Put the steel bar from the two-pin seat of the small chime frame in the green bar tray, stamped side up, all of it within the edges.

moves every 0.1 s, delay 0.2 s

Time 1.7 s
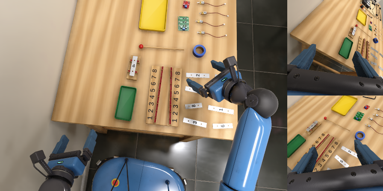C575 R553669313461569561580493559094e556645201 L455675262511560579593467512094e436615141

hold
L502500503e489503505
L505501508499501501500e476509512
L511504517498503503500e469518525
L517506528496503504500
L522508537495504506500
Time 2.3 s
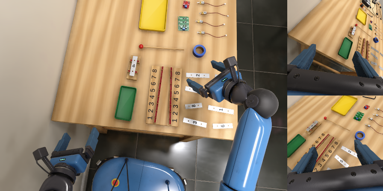C575 R553669312461569561580493559094e556645201 L457675265511561578594468511094e431616143

L527509543495505507460
R501500500 L529510545495506507460
L530511545495507506466
L529511545496507506500
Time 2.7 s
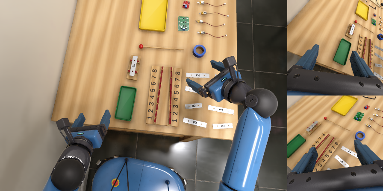C575 R553669313461569561580493559094e556645201 L469680284511568573598479505066e428635170

L527512545496506506500
L526513545496506506500
L526514545497507506500
L526517545497507506500
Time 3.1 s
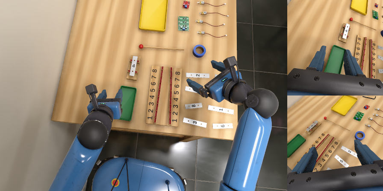C575 R553669312461569561580493559094e556645201 L480685302511573568599487498046e437643188

L525519545498507506500
L520519539499506505500
L513519531499505504500
L507515521500503502500
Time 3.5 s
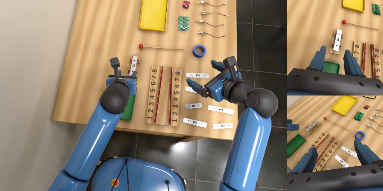C575 R553669313461569561580493559094e556645201 L492693322511576564599496488046e448646211

L503510511500502501500
L500506504
L500502501
hold
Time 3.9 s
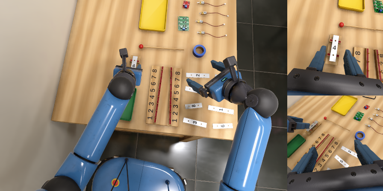C575 R553669313461569561580493559094e556645201 L495699331511577563599500483046e454645223

hold
L500502501501500500487
L500507506
L501513511
L502517515
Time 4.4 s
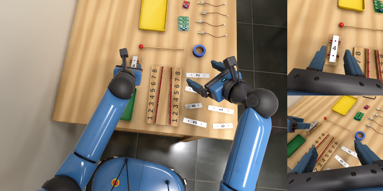C575 R553669313461569561580493559094e556645201 L495700331511576563599500483046e454645224

L502518515
L502513511
L502507506
L501503502
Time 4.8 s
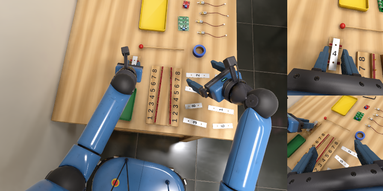C575 R553669313461569561580493559094e556645201 L496707337511576563599500483033e457643229

hold
hold
L500500500500500500467
L500500500
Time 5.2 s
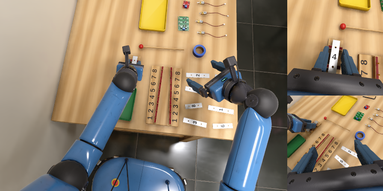C575 R553669313461569561580493559094e556645201 L497709339511576564599500483033e458643232

hold
hold
hold
hold
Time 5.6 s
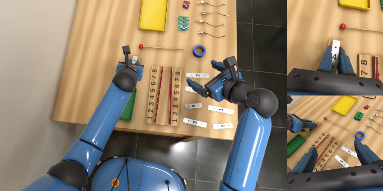C575 R553669313461569561580493559094e556645201 L497709339511576564599500483019e458643232

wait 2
L500497500
L500493500
L500489500
L499487499
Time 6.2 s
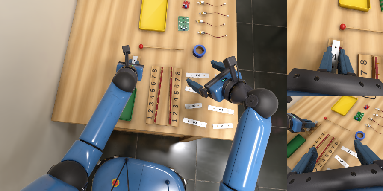C575 R553669313461569561580493559094e556645201 L497708339511576563599500483019e458643231

L499486495
L498487488
L495489474
L492490462
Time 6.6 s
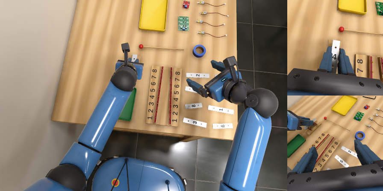C575 R553669313461569561580493559094e556645201 L496702337511576563599500483019e457643229

L491494456
L491498454
L491504454
L492508457
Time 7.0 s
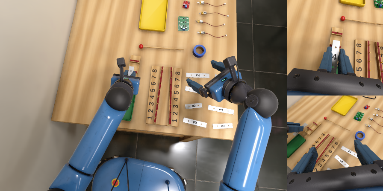C575 R553669313461569561580493559094e556645201 L493699320511576564599500483019e450646215

L493512464
L495514473499501500500
L497513484
L499510493
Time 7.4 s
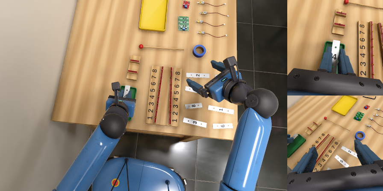C575 R553669312461569561580493559094e556645201 L489703303511577563599500483019e441645199

L500506498
L500502500
L500500500
hold
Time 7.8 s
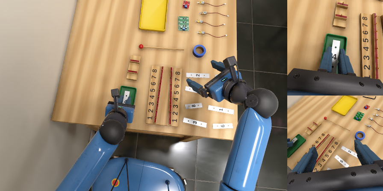C575 R553669313461569561580493559094e556645201 L488707300511577563598500482019e440645197

L500500500
L500505500
L500510500
L500513500
L500512500
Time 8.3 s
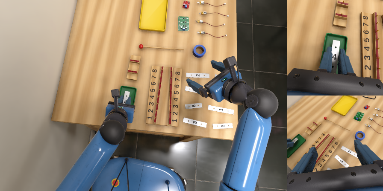C575 R553669313461569561580493559094e556645201 L488709300511577563598500482019e440645197

L500509499500499500500
L500505499
L500502500
hold
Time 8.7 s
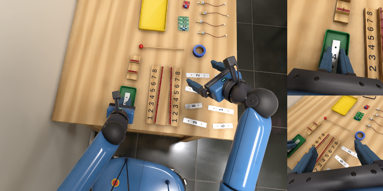C575 R553669313461569561580493559094e556645201 L488713300511577563599500483019e440645198

hold
L500500500500500501511
hold
hold
hold
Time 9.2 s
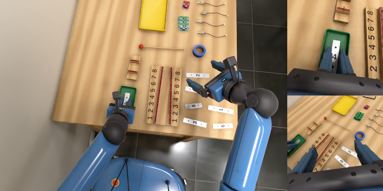C575 R553669313461569561580493559094e556645201 L488713300510577563599501483019e440645199

L500499500
L500494500
L500486499
L499473497
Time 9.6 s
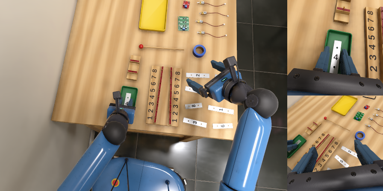C575 R553669313461569561580493559094e556645201 L488713300510577563599501483030e440645199

L499461495500500500540
L499454491
L498453489
L498465490
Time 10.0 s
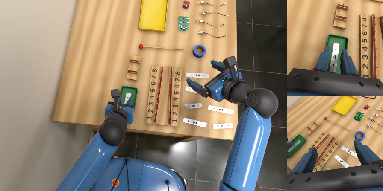C575 R553669313461569561580493559094e556645201 L488702299510577563599501483030e438645196

L499479493
L500490497
L500497500
hold
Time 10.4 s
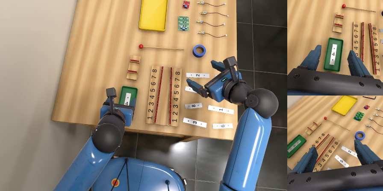C575 R553669312461569561580493559094e556645201 L487686294510577563599501483070e435644192

hold
hold
hold
hold
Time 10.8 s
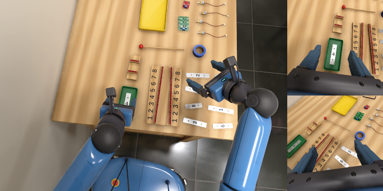C575 R553669313461569561580493559094e556645201 L487686294510577563599501483070e435644192

hold
hold
hold
hold
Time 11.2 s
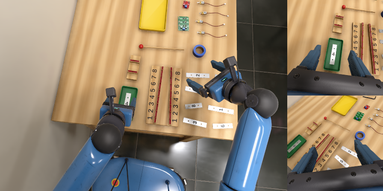C575 R553669313461569561580493559094e556645201 L487686294510577563599501483070e435644192

hold
hold
hold
hold
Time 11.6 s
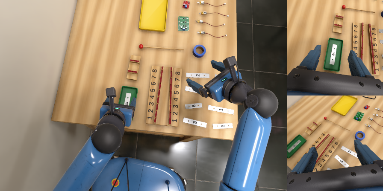C575 R553669313461569561580493559094e556645201 L487686294510577563599501483070e435644192

done
